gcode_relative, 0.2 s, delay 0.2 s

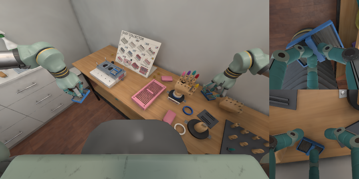R 436 -482 130, 0 0 -100, 98 19 0, 41, tips 0 -28 147, 25 14 147, -25 14 147. L 399 318 170, 0 0 -100, 97 -26 0, 6, tips 0 15 146, 6 -8 144, -6 -8 144. Base. Head 0 52. Camera 100 -1 591, 61 0 -79, 0 -100 0

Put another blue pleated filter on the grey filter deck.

T1 G91 G1 X17.6 Y-23.7 Z-9.5 A0.0 B0.0 C0.0 S40.9
T2 G91 G1 X0.0 Y0.0 Z0.0 A0.0 B0.0 C0.0 S0.0
